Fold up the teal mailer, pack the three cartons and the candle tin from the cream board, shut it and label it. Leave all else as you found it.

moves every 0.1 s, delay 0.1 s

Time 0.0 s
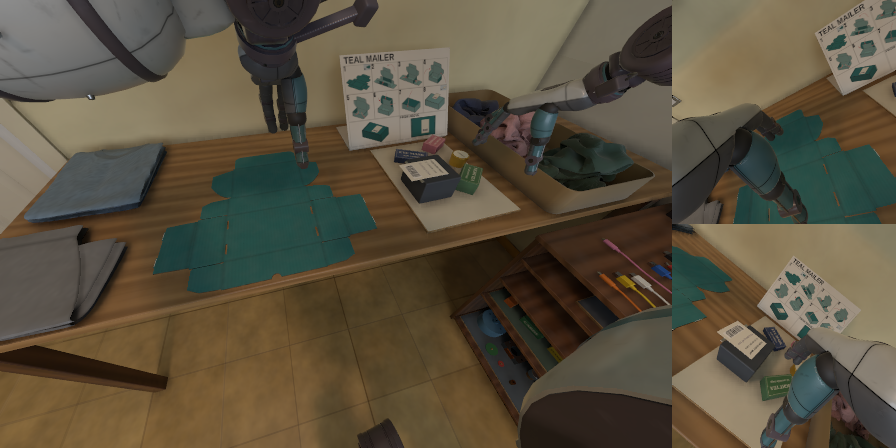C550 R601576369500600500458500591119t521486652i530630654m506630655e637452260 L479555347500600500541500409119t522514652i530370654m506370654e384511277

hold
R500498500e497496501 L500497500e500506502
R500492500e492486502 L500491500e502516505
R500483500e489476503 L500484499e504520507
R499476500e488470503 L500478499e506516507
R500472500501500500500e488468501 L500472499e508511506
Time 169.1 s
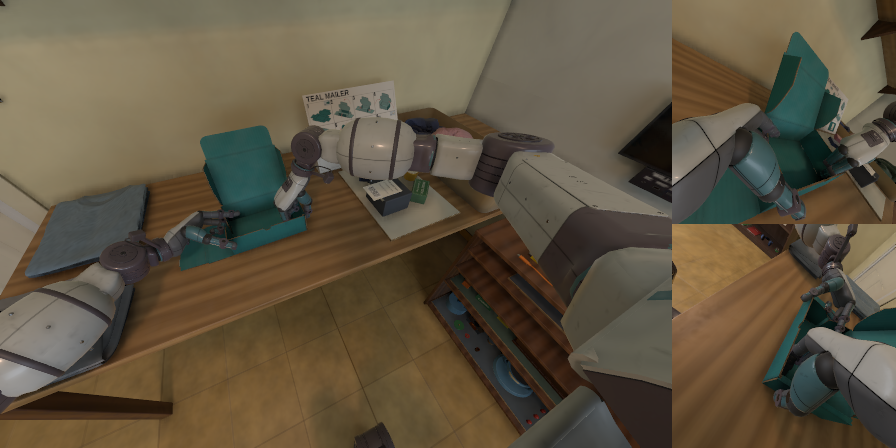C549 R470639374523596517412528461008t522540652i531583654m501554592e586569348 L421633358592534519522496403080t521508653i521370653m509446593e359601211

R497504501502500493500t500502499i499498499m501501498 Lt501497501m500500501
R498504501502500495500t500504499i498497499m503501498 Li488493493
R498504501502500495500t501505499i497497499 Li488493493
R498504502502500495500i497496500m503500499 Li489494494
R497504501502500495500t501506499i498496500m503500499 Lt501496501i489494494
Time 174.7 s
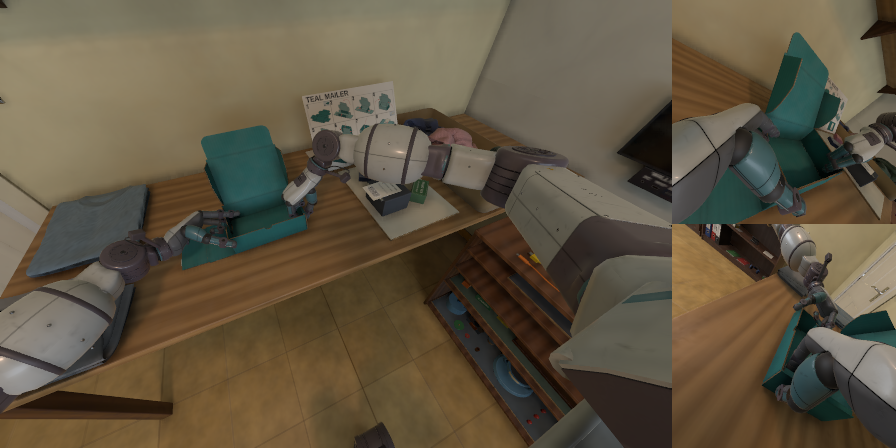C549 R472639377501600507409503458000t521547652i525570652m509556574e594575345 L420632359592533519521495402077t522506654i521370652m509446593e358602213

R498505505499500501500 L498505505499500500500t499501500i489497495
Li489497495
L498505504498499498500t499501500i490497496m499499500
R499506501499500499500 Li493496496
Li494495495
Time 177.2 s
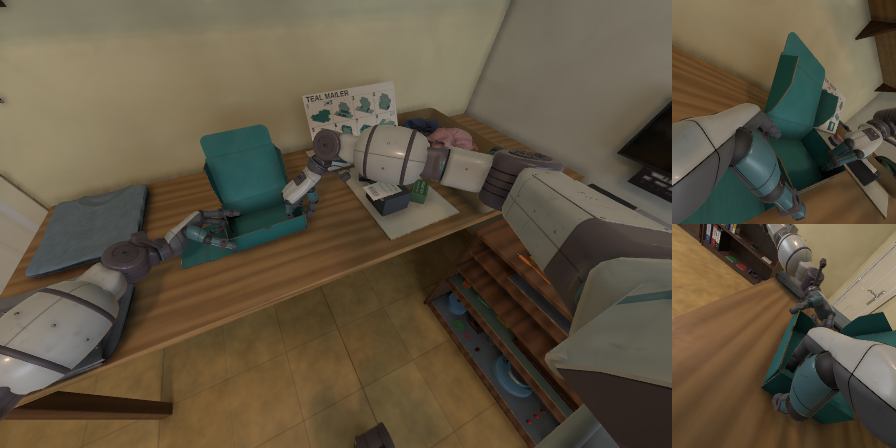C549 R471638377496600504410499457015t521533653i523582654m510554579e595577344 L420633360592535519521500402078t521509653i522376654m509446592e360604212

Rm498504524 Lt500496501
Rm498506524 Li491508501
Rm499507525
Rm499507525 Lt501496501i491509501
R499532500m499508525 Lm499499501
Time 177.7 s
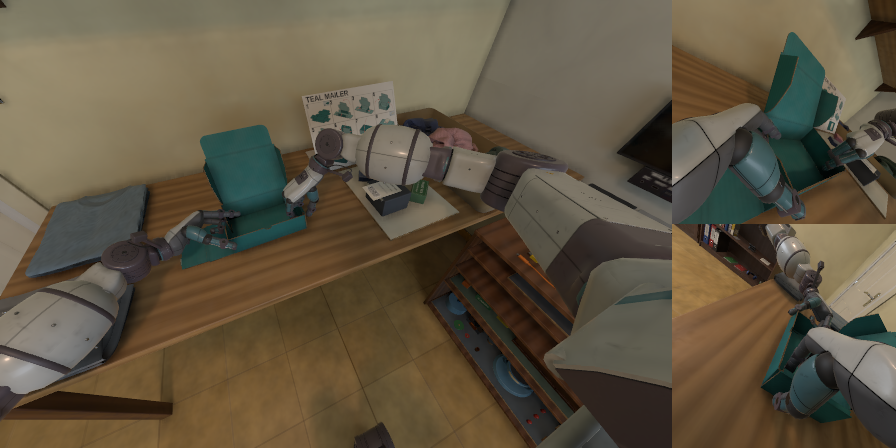C549 R471637378494600505410497457013t521534653i523582655m509552584e596577343 L420633360592535519521500402077t520508653i521376655m509446593e360604213

Rm498510526
Lt502496501
R499531500m498510526
R498528500m499511526e492503502
R498524500m499511526
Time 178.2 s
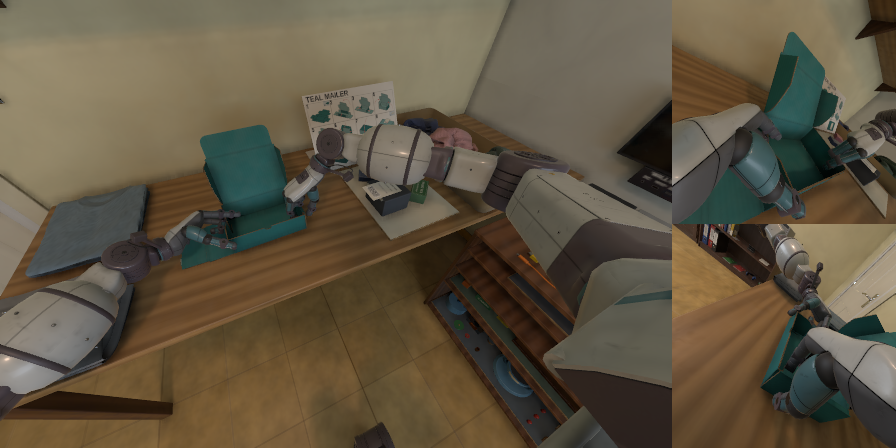C549 R471637378494600505409496458013t521534653i523582655m508551587e596577343 L420633360592535519521500402075t521508653i522378655m509446593e360604213

R497520500m499512525 Lt502496501
R497517500m498513524 Li491506499
R496514499
R496510500 Li491504499
R496507500
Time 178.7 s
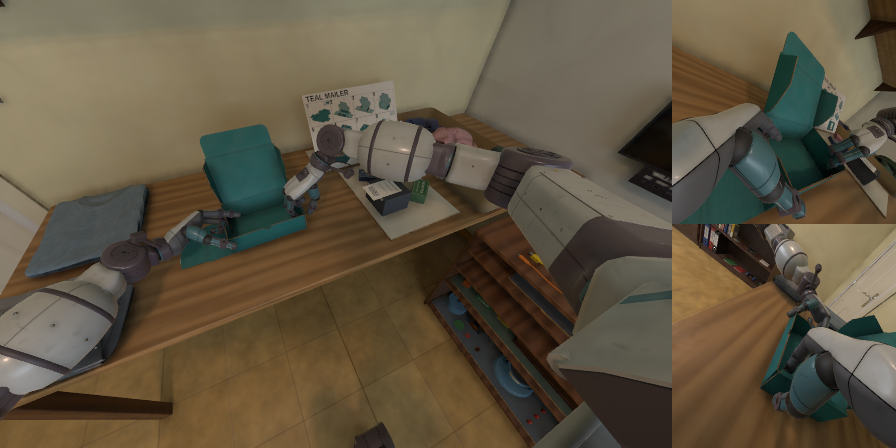C549 R471635377495600503409497458016t521534653i523582655m511558601e596575343 L420633359592535519520500402073t521507653i522381655m509446593e360603212

R498501503m498503504 Li490501499
Rm499500501 Lt501496501i490500498
Rm500498498 Li490499498
R499502502m500494491
Rm500493488 Lt500496501i490499498
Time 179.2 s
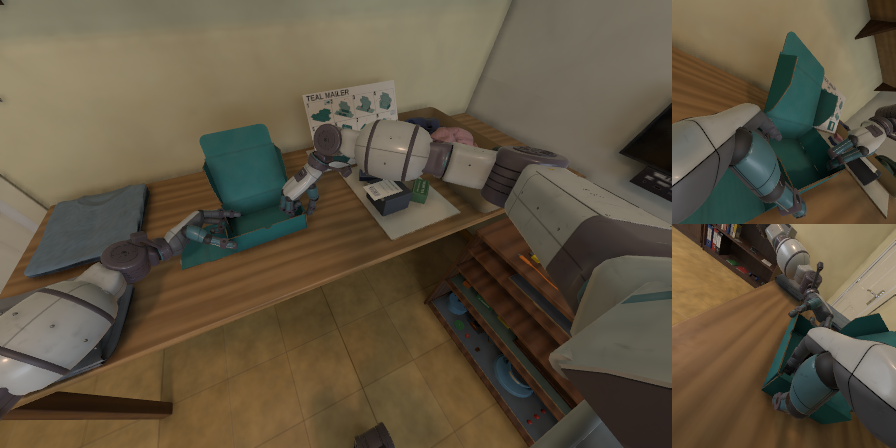C549 R472636376498600502410499457019t521534653i523583655m507563611e595574343 L421633359591536519521500402074t522507653i522379655m508446593e360603211

Rm501494489
Li490500498
R498503502501500498500t500503500m501497492
R497506501503501492500t500505500 Lt500497500i490499498
R496508501506501487500t500505500
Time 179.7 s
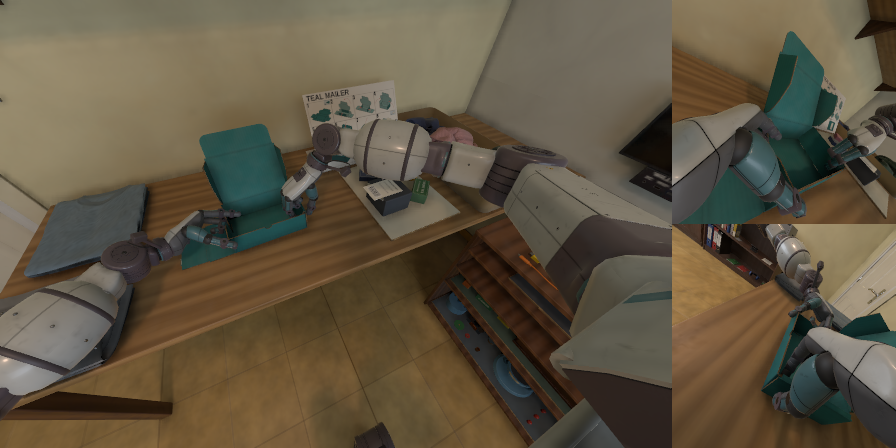C549 R471635376500600503410501457014t522535653i523583655m508556596e595574343 L421633359591536519521500402074t522507654i522378655m508446593e360603211

R495509500507500485500t500504499i500494499m500498498e480486511 Li489499498
R495509501508500484500t501512496i502484496m500499497 Lm499499502
R495510501507500484500t501513496i502484496m500499496
R496509501507501486500t501513496i502486496 Lt499499501
R496506501505501490500t501512497m500500496 Li489502499
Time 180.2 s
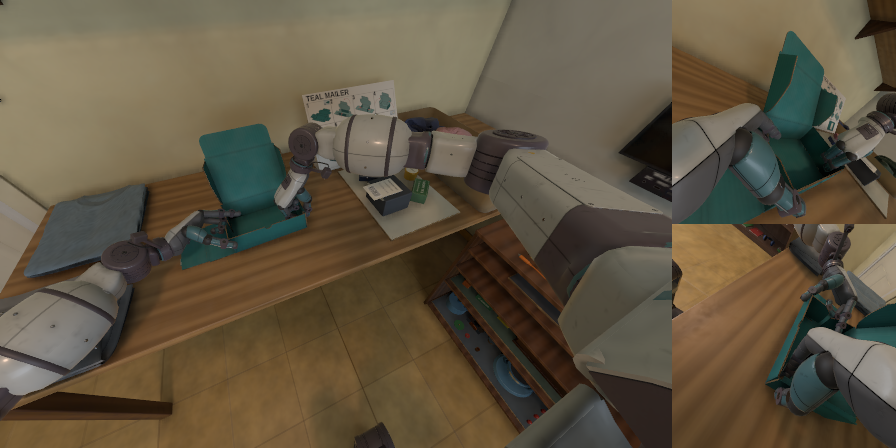C549 R471638376525596515413529460000t522543652i525571652m509554590e585568348 L421633359591536519521500402075t522506653i522376654m508446593e360603211

R496505501503500493500t501514496m500500496 Lm500498501
R497505501502500495500t501515495i501492498m500500496
R497505501502500495500t501517494i501491497m500500497 Li489504499
R497506501502500495500t501518494i501490497m500501497
R497506501502500495500i502489496 Li490504499
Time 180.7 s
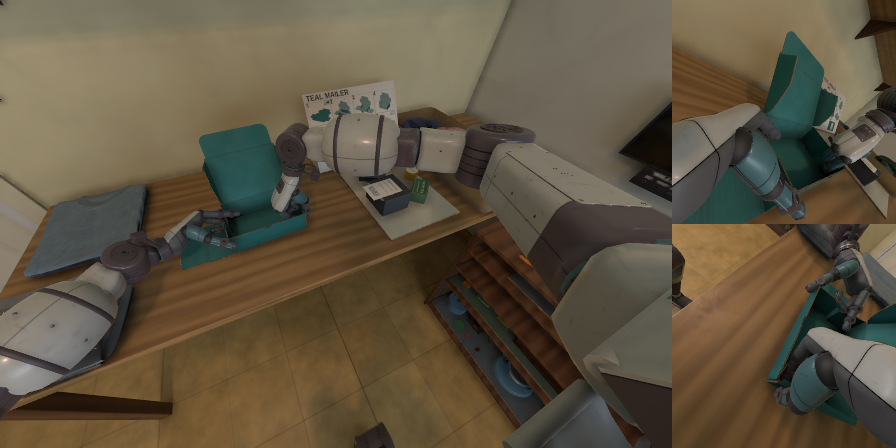C549 R471639376535591521416540463000t522543652i525570652m509554584e579566350 L420633359591536519521500402077t521508653i521375654m508446592e360603211

R497506501502500494500t502520493i502488496
R497506501501500496500t502521493m500500499 Li490504499
R498505501499500501500t502521493i502487495m500500498 Lt501496500i490504498
R500505502497499506500 Li490504498
R501504502495499508500t502524492i502485495 Lm500498503
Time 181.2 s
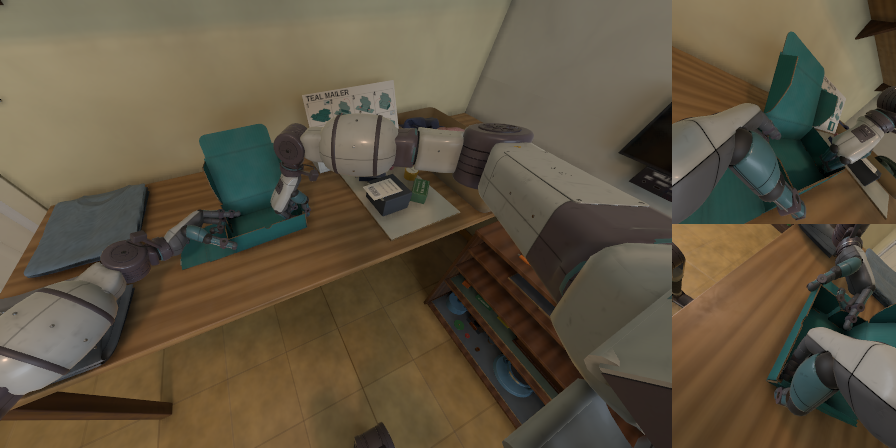C549 R471639377533592520416538462000t522543652i525569652m509555581e580567350 L420633359591536520521500402075t521507653i521377655m508446592e360603211

R501504502494499510500t503524491m500500499e517505494 Li491504498
R501503503494500512500t503525491i503483494 Li491503498
R502503503493500514500t503525490i503482493m500500499 Lt501497501i491501497
R503503503492499516500t503527490i504480492 Li491499496m499498504
R503502504492499516500 Li490497496
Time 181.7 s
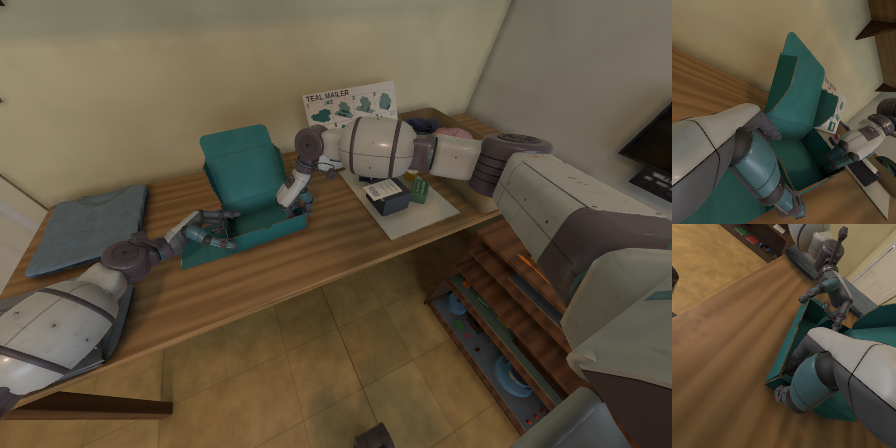C549 R471639377512599510410515458000t522545652i525569653m509556579e590571346 L420633359591536520521500402075t521507653i521378655m509446592e360603211

R503502504492500516500 Li490496495
R503502503492500516500 Li489495495m499497503
R503502503492500516500t503527489i501480491m500499500 Li489495495
R503502504492500516500e515515489 Lt500497501i489495495
R503502505492500515500 Li489495495
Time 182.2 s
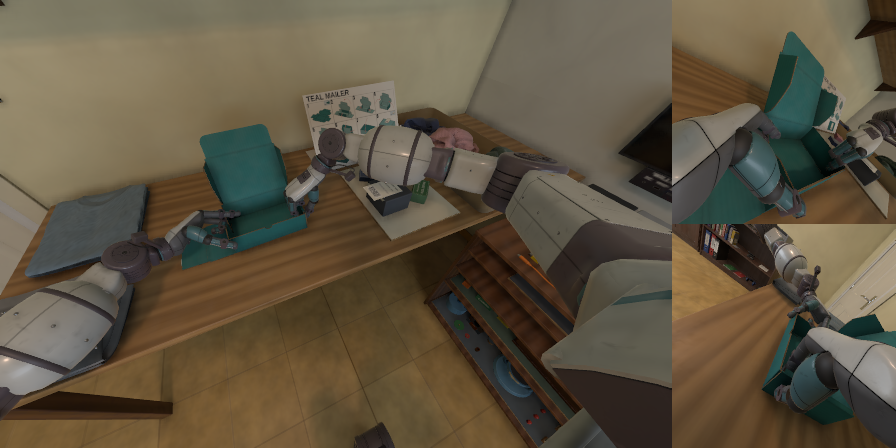C549 R472638377487599498411488457000t522545652i525568653m509557579e598578341 L421633359591536519521500402076t522507653i521374654m508445594e360603211

R503501505493500514500 Lt500497501i489495494m500498502
R503501505493500514500 Li489495494m500498501
R503501504493500513500 Li489495494
Li489494494
Li489494494m500499501
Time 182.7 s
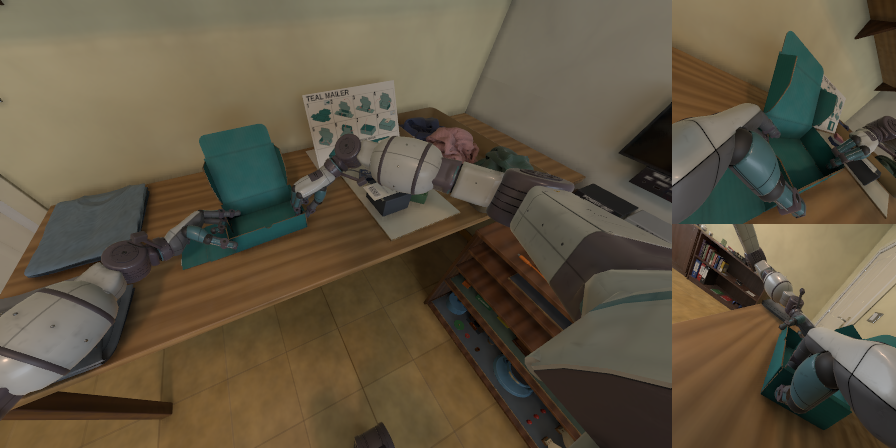C549 R472637377469594489415467458000t522545652i525569654m509557579e601585336 L421633359591536519521500402077t522506654i521372653m508445594e360603211

Li489494494
Rt506527488 Li489494494
Li489494494
R500505502 Li489493493m500500501
R500510502 Lt500498500i489493493
R500512502 Li489493493
R500514502 Li489493493
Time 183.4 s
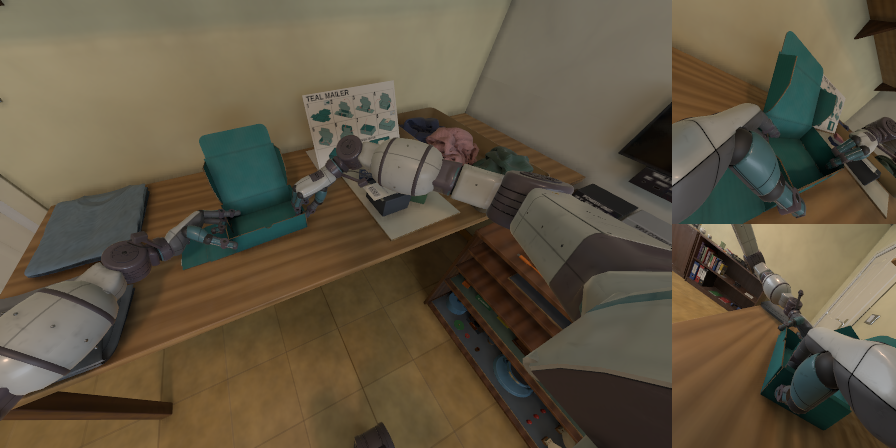C549 R472638377468594490416467458000t522545652i525569654m509558579e601585337 L421633359591536519521500402077t521506654i521371653m508445594e360603211

R500516502t503525490i505477489 Lm500500499
R500518502 Li489493494
R500520502
R500522502 Li490494494m500501498
R500524502 Lt501498501i490494494
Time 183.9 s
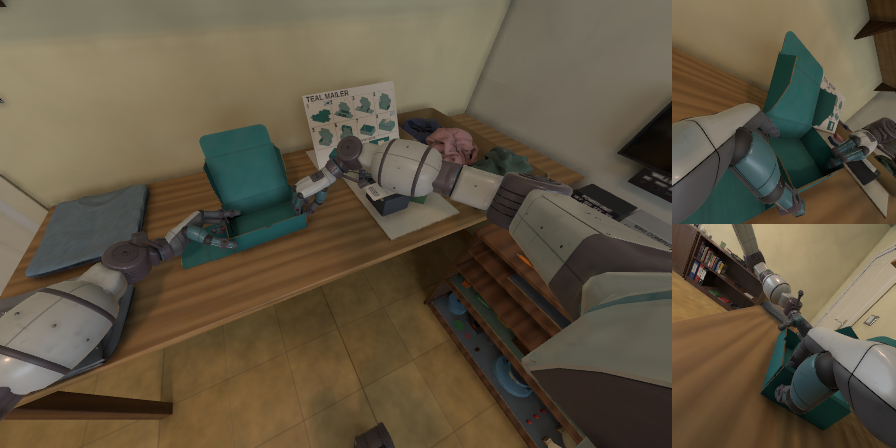C549 R472638378468594490416467458000t522546652i525569654m509558579e601586337 L421633360591536519521500402077t521505653i521370652m509445594e360604212

R500525502e498506498 Li490494494
R500526502 Lt500497501i490494494
Li490494494
Lt500498500i490494494
Li490494494
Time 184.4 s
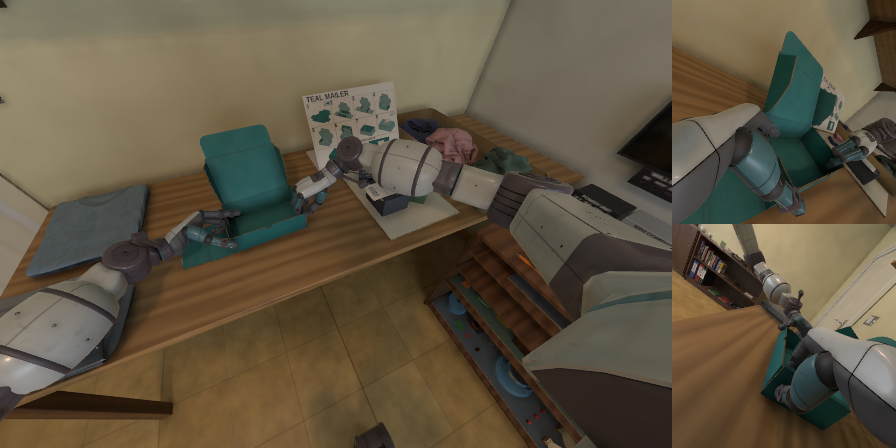C549 R472638378467594491416467458000t522546652i525569654m509559579e601586337 L420633360592535519520500402077t522505654i521370652m509445593e360604213

Lt500499500i490494494
Rt501515495i502486494m500498500 Li490494494m499501499
Rt500503499i500497499m500500501 Li490494494
Rt500499500i500501500 Li490494494
Li490494494
Rt500499500 Li490494494
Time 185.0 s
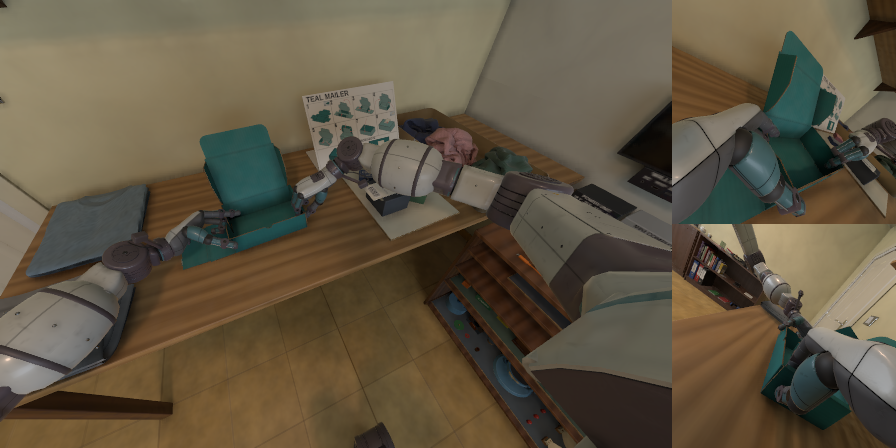C549 R472638378467594491416466458000t522545652i524571654m509560579e601586337 L421633360592535519520500402077t522505654i521370652m508446593e360604212

Rt500499500i500500499 Li490494494
Rt500495500i499504500m500499502 Li491495494
Rt500495500 Li491495494
Rm500498502 Li491495494m500500499
R499524501t500499500i500501500 Li491495495
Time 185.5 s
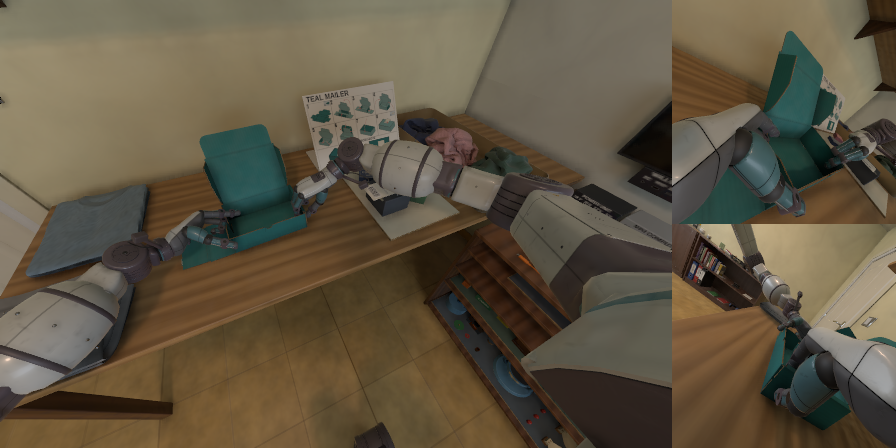C549 R472638378466593490416465458007t522540652i524575654m509560579e601586337 L421633360592535519520500402077t522505654i521370652m508446593e360604212

Ri500499500m500498502 Li491495495
Rt500501500m500498503 Li491495495
Rm500497503 Li491495495
Lt501498501i491495495m501500500
Li491495495
R499523501 Li491495495m500500501
Rm500497504 Li491495495
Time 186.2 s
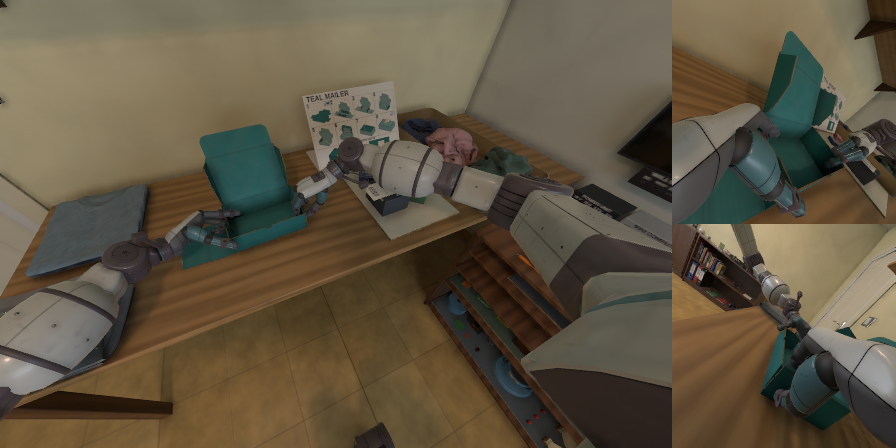C549 R472638378466593490416465458006t522540652i524575654m509558579e601586337 L421633360592535519520500402077t522506654i521370652m509446592e360604212

Lt500497500i491495495
Li491495495
Lt500498500i491495495
Lt500499500i491495495
Rt500499500i500502500m500498505 Li491495495
R499523501499500495500t500494501i499507500m500496509 Lt500499500i491495495m500499501
R500522502500500492500t500490501i499511500m500496515 Lt500499500i491495495
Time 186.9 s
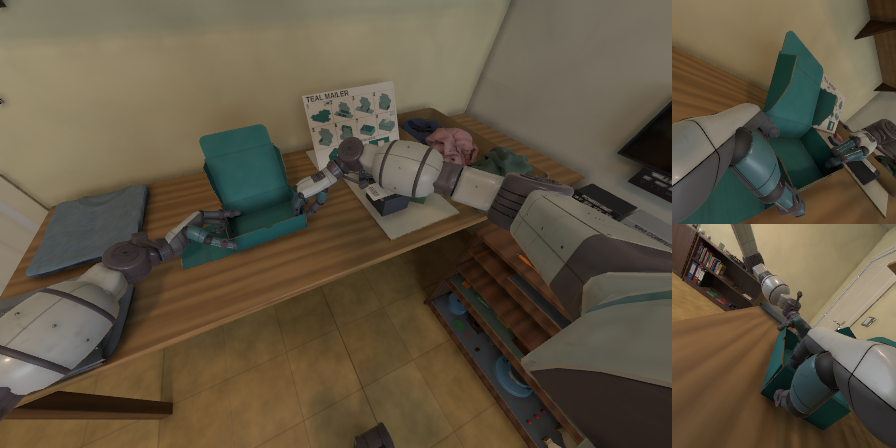C549 R472638378466593490416465458007t522539652i524576654m509557580e601586337 L421633360592535519521500402077t522506653i521370652m509446593e360604212

R499522501501500490500t500488501i498513500m500495514 Li492495495
R499523501501500489500t500487501i498513501m499500513 Li492496495m499499501
R497523501501500488500t500489500i499511500m499502515 Lt501497500i492496495
R497523501502500488500i499507500m499503515 Lt501497501i492496495
R497523500502499487500t500496500 Lt501496501i492496495
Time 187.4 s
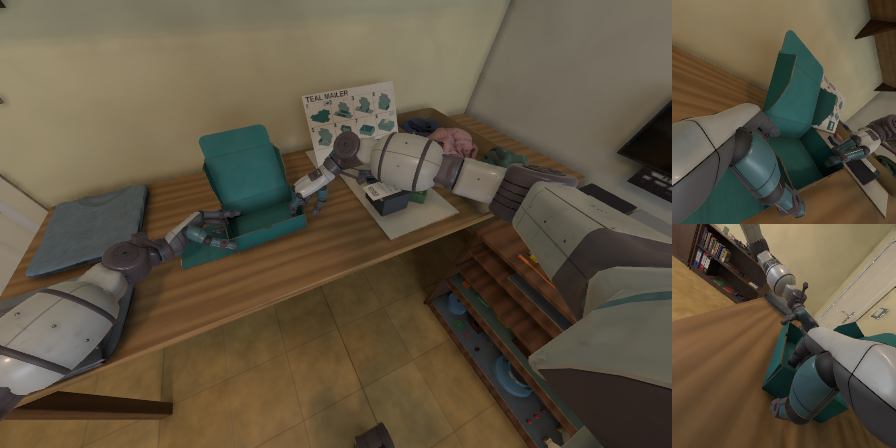C549 R473637379478597497412479457031t521521653i522595654m508550591e601581339 L420634360592535519521500402078t521506653i521369652m508446593e360604212

R497524500502499487500m500505513 Li492497495
R496524500501499487500m500504512 Lt501495501i491497495
R496524500502499487500m500505512e486492509 Lt501495501
R496525500502499486500m499506511 Lt501494502i491497496
R496525500502500486500m499507510 Li491497496
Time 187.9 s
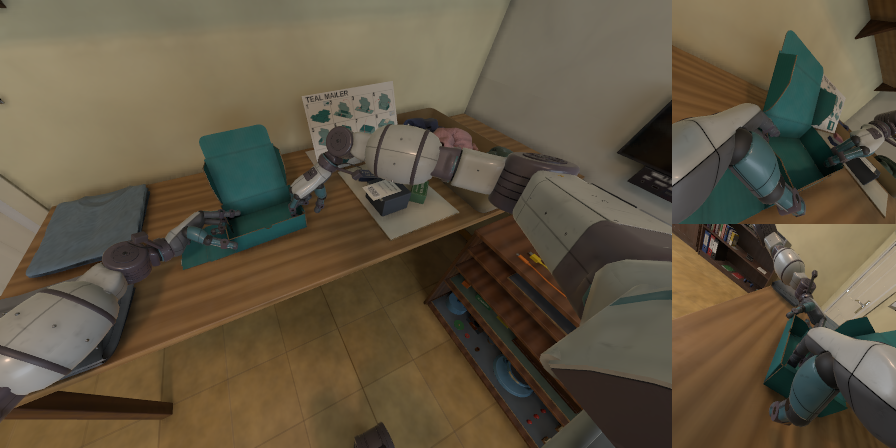C549 R475636380489599503410492457033t521519653i521596654m509549592e599577341 L420634360592535519521500402077t522505653i521369652m508446593e359604212

R496525500502500486500 Li491498496
R496525501502499485500m499507512 Li491498496
R497525501502499485500m499507512 Li491498496
R497525501502499485500 Lt501496500i491498496
Rm499508512 Lt501497500i491498496
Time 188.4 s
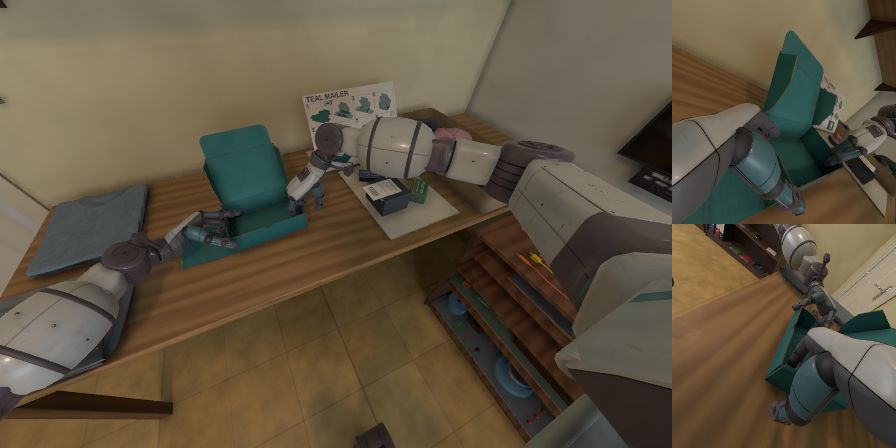C549 R475636380505599510410509457034t522519653i521596654m508551590e595571345 L420633360592535519520500402075t522504654i522370653m508446593e360604212

Lt501498500i491497496
R500526501498500493500m500508513 Lt500499500i490497496
Rm500508514 Lt500499500i490497496m500499501
Rm500508514 Li490497496
R499526501498499495500t500503500i500497500m499504508 Li490497495
R499526501497499497500t500506500i501494500m499502504 Li490497495
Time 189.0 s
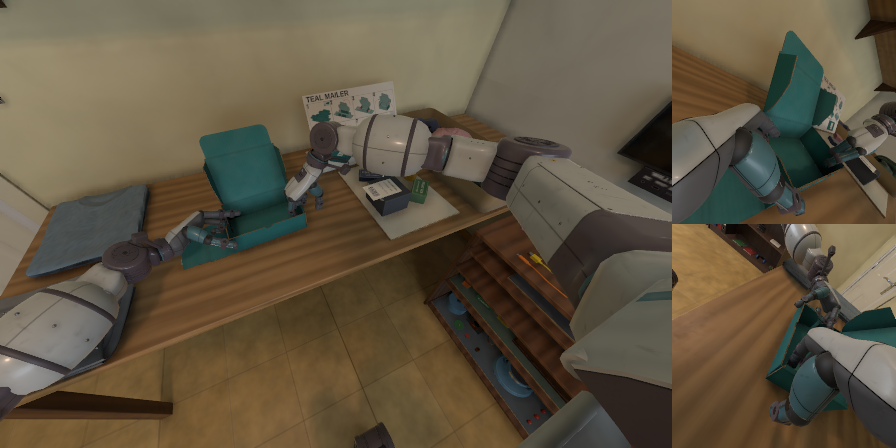C549 R475636380508599511410512457035t522519653i521596654m509552590e594571346 L420633360592535519521500402076t522504654i521370653m508446593e360604212

R498526501496500499500t500509500i501491500 Li490497496
R498525500495500500500t500511500i501490500m500501505 Li490497496
R499524501496500501500t500510500i501489501m500502507 Li490497496
R500523501496500501500t500503500i500497500 Li490497496
R500522501496500502500t500508498i501491498m500502507 Lt500498501i490497496
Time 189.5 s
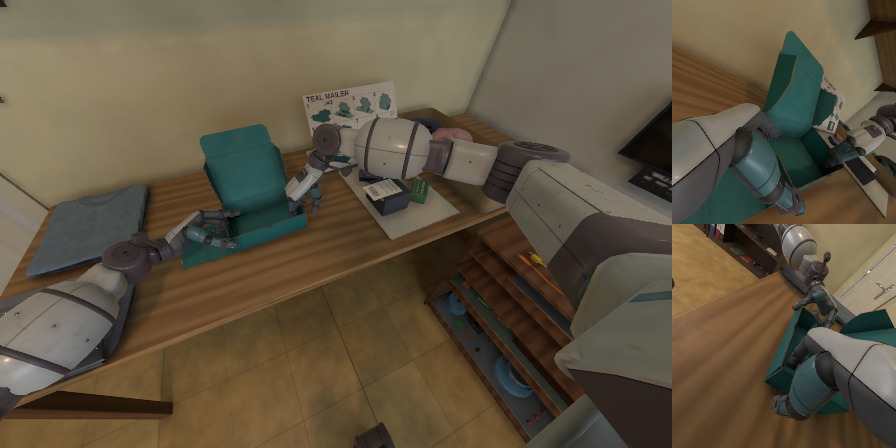C549 R474637379502600508410505457017t522531653i523584655m509552584e595573344 L421633359592535519521500402076t522504654i521370653m509446593e360604212

R499522501495500502500t501517495i503482494m500502504 Lt500497501i490497496
R499522501495500502500t503527491i505473490m500502500 Li490497496
R499521501496500502500t502521493m500502499e500507498 Li490497495
R500520501496500502500t501514495i504477492m500502500 Li490497495
R501519501496500503500m500501501 Lt500497500i490497495
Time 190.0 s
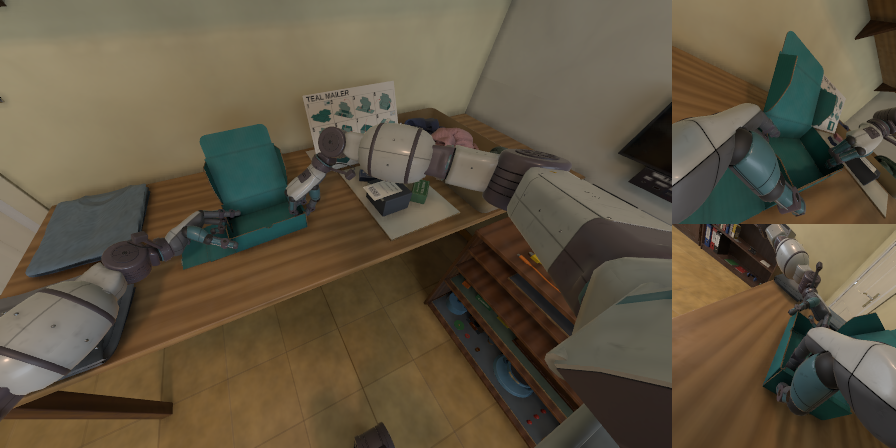C549 R473637378493600503410496457000t523550648i525574652m509555579e597576343 L421633359592535519521500402076t522505654i521371653m509446592e360603212

R500519501495500503500t501512496i503480493 Li490497495
R500519501495500504500t501510497i503483494m499500500 Lt500498500i490496495
R499519500496500503500t501513496i503480493 Li490496495
R500519500497500502500t502515495i504480492m500499500 Li490496495m500498502
Li490497495
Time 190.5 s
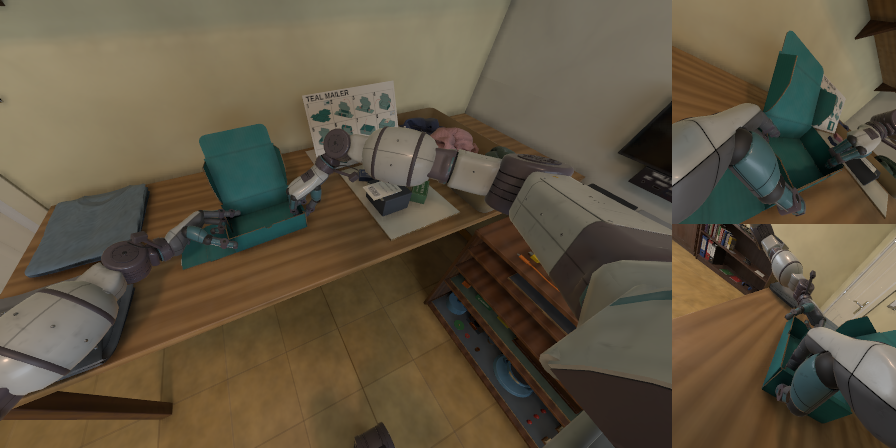C549 R472638378486599499411487457000t523548649i525571652m508557578e598578341 L421633359592535519521500402076t522505653i521370653m509446593e360603212

R500518500 Lt500497501i490497495
Lt501497501i491497495
Li491497495
Lt501496501i491496495
Li491496495
Li491496495
Li491497496
R500517500 Lt501497501i491497496m499499502
R500515500498500499500 Li491497496
R500513500 Li491497495
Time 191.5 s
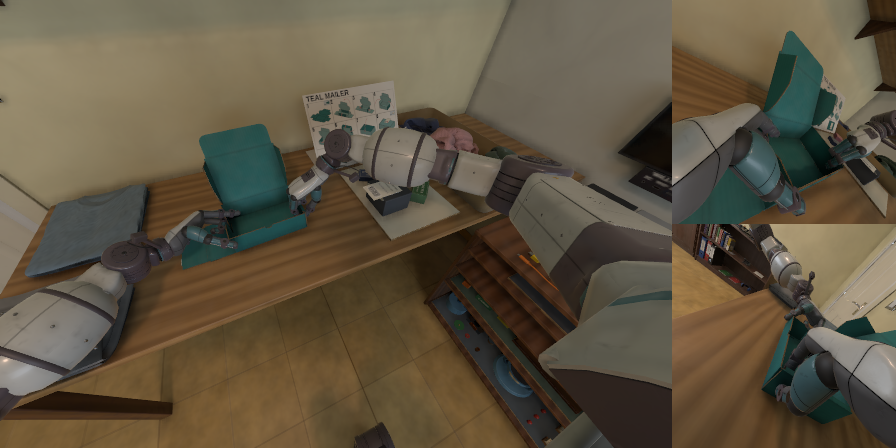C549 R472637378486599499411486457000t523547650i526571652m509557578e598578341 L421633359592535519521500402076t522505654i521370653m508446593e360603212

R500511500499500498500 Lt500497500i490497495
R500510501 Lt500498500i490496495
R500511501499500498500 Li490496495
R500513501 Li490496495
R500514500499500498500t502519493i503478491 Lt499498500i489496495m500498502
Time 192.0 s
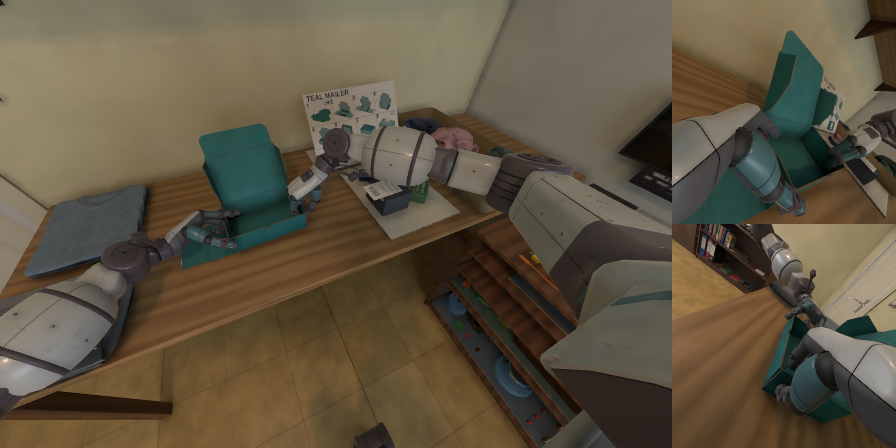C549 R472637378488599500410489458000t523548650i526571652m509556578e598577341 L421633359592535519521500402076t522505654i522370653m508446593e360603211

R500515500 Li489496495
R500517500499499498500 Li489496495
R500518500499499498500 Li490496495
R500520500499500497500 Lt500498501i490497495
R500522500499500497500 Li490497495
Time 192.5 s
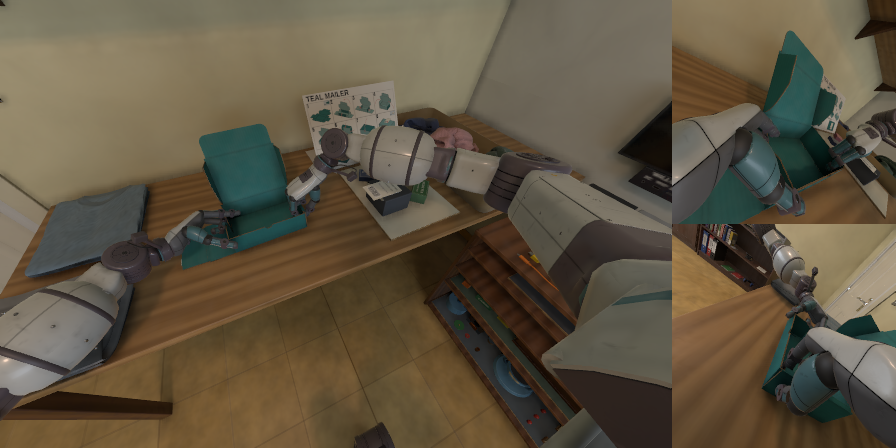C549 R472638378490599501410491458000t523548650i530570653m509556577e597577342 L421633359592535519521500402077t521505653i521370652m508446593e360603212

R500524500499499496500 Lt500497501i490497495
R500525500499499496500 Li490497495
R500527500499500496500 Li490497495
R500528500499500496500 Lt500498500i490497495
R499529500499499496500 Li490497495
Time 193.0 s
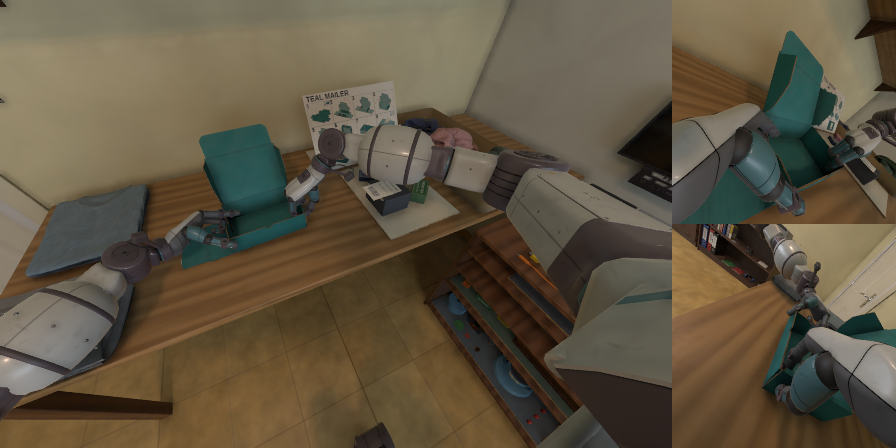C549 R471638379493600503409495458000t523547650i530570653m509556576e596576343 L421633359592535519521500402077t521505654i521370652m508445593e360604212

R499530500499499496500 Li490497495
Li490498495m500499501
Li490498496
Li490498496
Li490498496
Rt502519494i498481492 Lt501498501i491498496
Rt501516495i497483493 Li491498496
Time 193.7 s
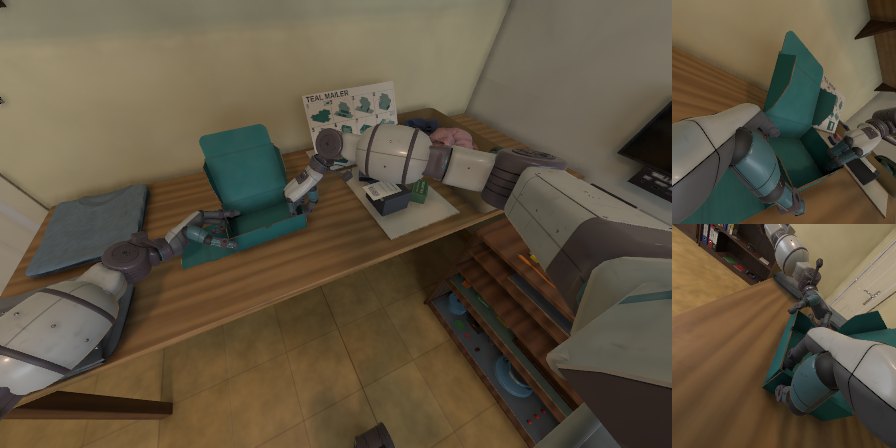C549 R471638379495600504409497458000t523547650i530569653m509556574e595576344 L421633360592535519521500402076t521504654i521370652m509445593e360604212

Rt501514495i498485494 Li491498496
Rt502514495i501488495 Li491498496
Rt502514496i502489496 Lt501499500i491498496m499500501
Rt502513496 Li491498496
Ri501490497 Li491498496
Lt500499500i490497496
